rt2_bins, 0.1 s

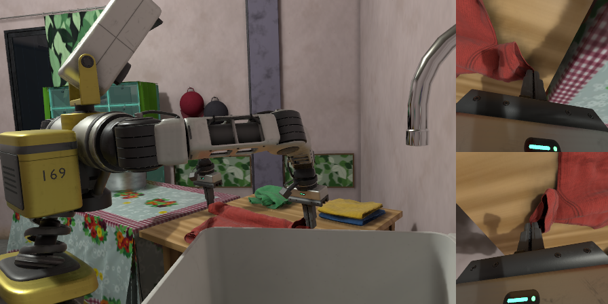R 606 -218 41, 20 2 -98, -6 100 0, 3. L 579 212 40, 12 1 -99, -7 100 0, 2. Base. Camera -309 -838 400, 68 72 -12, 72 -69 -5

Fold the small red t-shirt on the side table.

0 131 128 127 128 125 128 242 132 129 128 128 127 128 255 128 128 128
